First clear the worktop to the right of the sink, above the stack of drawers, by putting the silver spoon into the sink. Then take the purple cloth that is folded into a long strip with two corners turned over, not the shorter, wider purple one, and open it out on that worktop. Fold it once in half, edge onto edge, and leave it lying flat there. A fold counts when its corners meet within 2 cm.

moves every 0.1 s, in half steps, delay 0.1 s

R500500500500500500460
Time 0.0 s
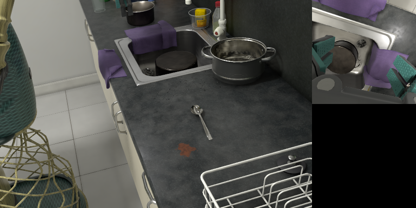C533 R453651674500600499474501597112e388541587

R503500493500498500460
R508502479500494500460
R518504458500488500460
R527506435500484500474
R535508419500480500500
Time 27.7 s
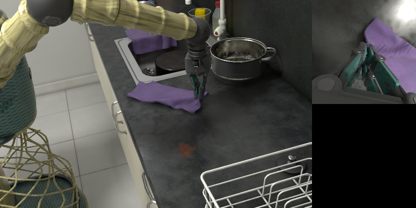C533 R522685542500600501405500530003e426576490

hold
hold
hold
hold
R513498488
R528498472
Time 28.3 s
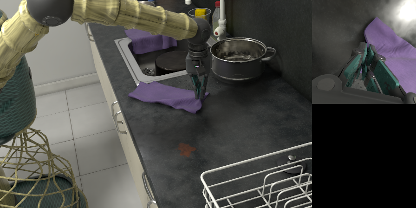C533 R523685541500600500405500530003e426576490

R545500455
R556502442
R559502435498502499500
R553500428e518534487
R542498422e508532478
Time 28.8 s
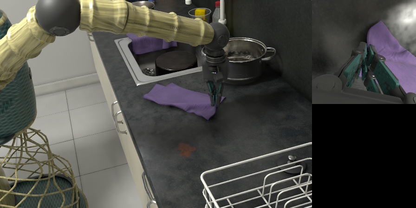C533 R537685526500600500405500531003e431584487

R530500415498502499500e504528474
R522498412
R516498412500502500500
R512498411
R513500409498502499500
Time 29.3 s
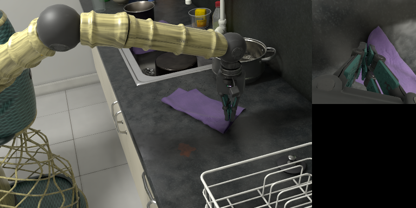C533 R543685502499600500405499532003e430591479

R513500415498502499500
R511498425e497524473
R507498441
R505498459
R502498484
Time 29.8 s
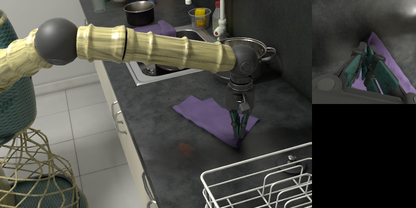C533 R545685483499600500406499533003e429596474

R501498498
hold
hold
R495486502500492500500
R490470503500482500500
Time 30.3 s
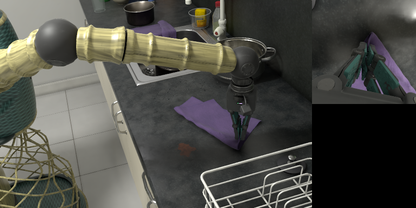C533 R545684482500600500405500531003e429596473

R486454503501472498500
R482446502501466498500
R479446499500464500500
R480450497500462500500
R479458492500462500500
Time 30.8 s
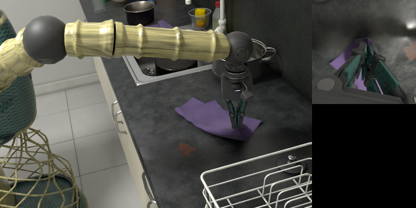C533 R541671482501600500400501501003e423591469

R480464490500462500500
R480468486499462502500
R480472486497462501500e479504475
R480478484500462500500e478508473
R479484481500462500500e479508475
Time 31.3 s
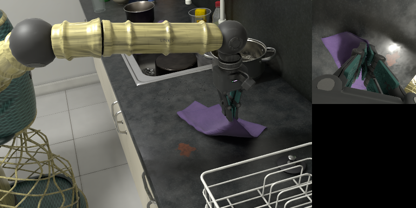C533 R536664478500600500406500467003e417591463

R480492480500462500500
R482502478500462500500
R483518477500462500500
R485530473498462499500
R485536473498462499500
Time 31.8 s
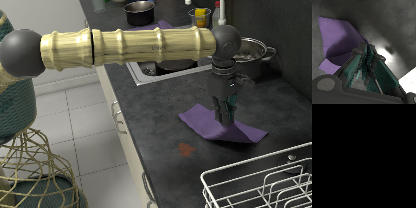C533 R531666472500600500423500436003e412595456

R486538474500464500500
R487542472500464500500
R487546467500462500500
R489550468500462500500
R491552467500464500500e491540473
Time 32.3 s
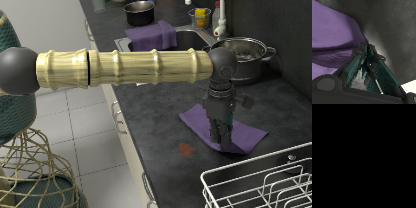C533 R528679463500600500450500413003e409603449

R495546468498468499500
R497536469499474497500
R501526470501478498500
R502520471500482500500
R504510484498490499500
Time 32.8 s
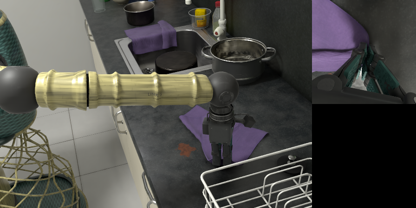C533 R528689454500600501472501404003e409610445

hold
hold
hold
hold
hold
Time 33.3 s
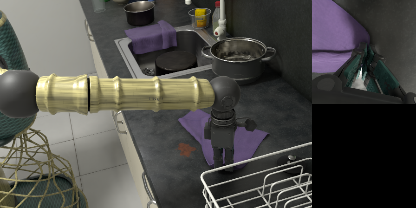C533 R528689453501600500473500404003e408610445

R497498507
R496496509
R496496509
hold
hold
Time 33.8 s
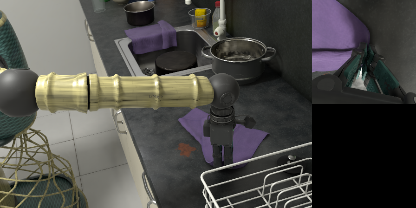C533 R528688455501600500473500404003e408609445

hold
hold
R499504497500500500532
hold
hold
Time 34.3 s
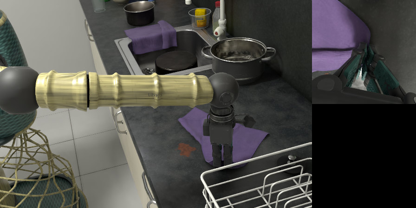C533 R527688455501600499473500404016e408610445

R501502498
hold
hold
hold
hold
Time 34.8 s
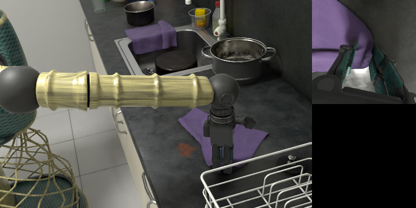C533 R528689454501600500473500404036e409610445

hold
hold
hold
hold
hold
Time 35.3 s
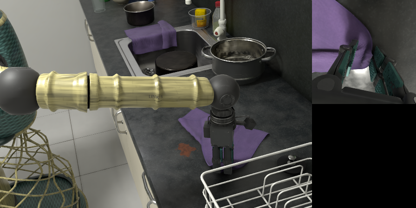C533 R528689454501600500473500404036e408610445

R497496501
hold
hold
hold
R498478506499504502521
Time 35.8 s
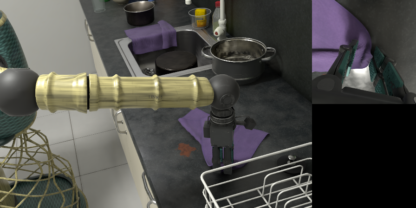C533 R528688454501600500473500404036e408610445

R496456509501508503500
R496444522500514500500
R495448535500522500500
R495466547499530502500e505488510
R497484554499534502500
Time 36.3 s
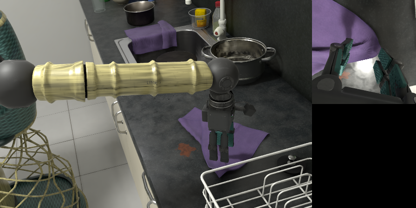C533 R527677460500600500457500410057e408603448

R497494559500536500500
R496496561500538500500
R494498562502538501500
R495498558502536501500
R497500554500536500500
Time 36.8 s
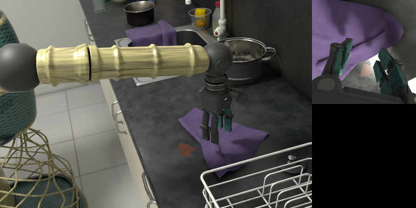C533 R526676476500600500429500430057e410597453

R497498554500536500500e511486517
R497500554502536501500
R497500552502536501500
R496498556502536501500
R495494558500536500500
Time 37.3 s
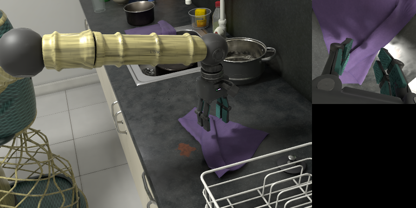C533 R526676491500600500409500458057e412591459

R494500566500536500500
R493510574500536500500e518482532
R495520571499534502500e520486531
R496526562500532500500
R498522544502524501500
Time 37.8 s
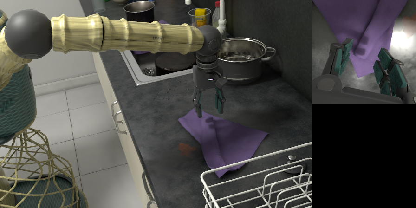C533 R525679509500600499401500489057e417585468

R496514533502516501500
R497504518
hold
hold
hold
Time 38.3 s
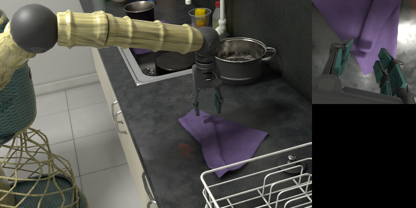C533 R524681513499600500400499496057e419585470

R499498502
hold
hold
R500500500500502500500
hold
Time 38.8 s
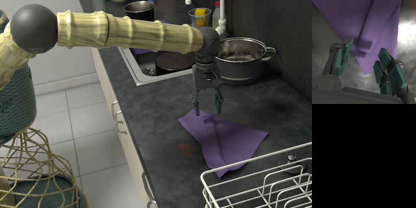C533 R524681513499600500400499497057e419585470

hold
hold
R502506488498504499506
R504516478499508497500
R503526480499508497500
R502530488
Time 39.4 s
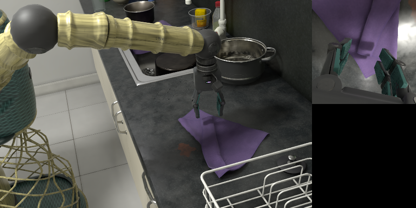C533 R525684510500600500400500501063e419585470

R501530496500502500500
R500524500
R497514501
hold
hold
